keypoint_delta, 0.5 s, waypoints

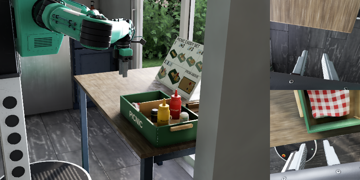R -51 428 1448, 0 100 0, 39 0 -92, 37. L -273 460 2162, -2 100 0, -93 -2 -37, 32. Base. Camera 630, 0 33 94, 100 -1 0

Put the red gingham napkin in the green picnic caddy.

done
